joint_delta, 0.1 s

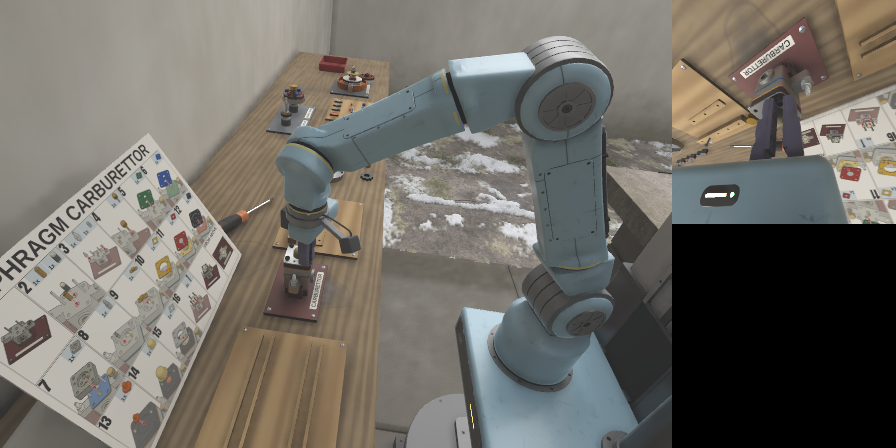R joints -15 22 -15 102 -12 67 -1, 533 27 109, 0 0 -100, 34 94 0, 8. Torso joints 431. Camera 450 539 579, 5 -80 -60, -99 -13 8

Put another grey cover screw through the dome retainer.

R500500500502501496501497
